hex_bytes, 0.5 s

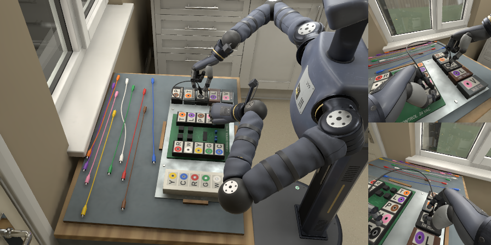R 70 891 1070, -6 88 -48, -100 -2 9, 9, tips 15 30 124, 15 64 125, 7 44 74, -10 41 66, -21 39 59. L 140 914 943, 3 84 54, 98 8 -18, 10, tips 15 -29 124, 15 -64 125, 7 -44 75, -10 -40 66, -22 -39 60. Base. Camera 977, 0 71 70, 100 -1 0

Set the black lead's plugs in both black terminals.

800800800800800800E7D8008008008008008008008008008008008008008008008128017B0800800800E5F800800800800800800800800800800800800800800800800800800
